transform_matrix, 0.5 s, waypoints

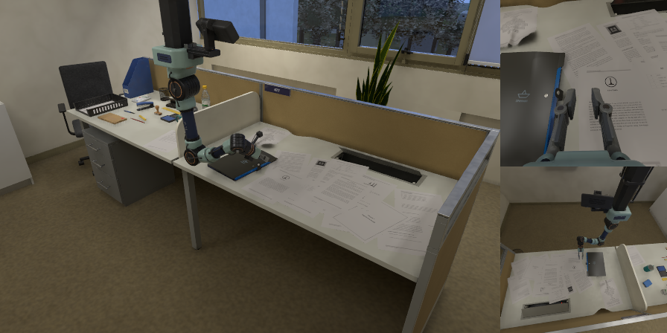R 310 213 871, 3 77 -64, 100 -5 -1, 27. Base. Camera 1307 -1006 1703, -58 65 -49, 75 66 -2
matrix: 0.035 0.999 0.030 0.310 0.642 -0.045 0.766 0.213 0.766 -0.008 -0.642 0.871; gripper: 0.027
base: 0.000 0.000 0.000

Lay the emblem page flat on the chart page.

matrix: 0.035 0.999 0.030 0.310 0.642 -0.046 0.765 0.213 0.766 -0.007 -0.643 0.871
base: 0.025 -0.048 0.000
